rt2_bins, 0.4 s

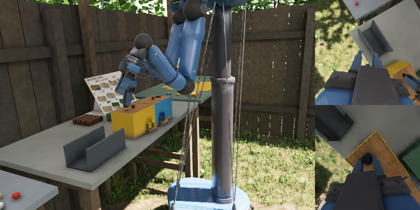R 448 153 182, 19 9 -98, 43 -90 0, 31. L 451 433 305, 51 16 -85, 31 -95 0, 32. Base. Camera 341 1495 505, -4 -97 -25, -100 6 -6

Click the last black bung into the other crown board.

0 128 127 111 128 128 128 254 128 128 128 128 128 128 167 128 128 128
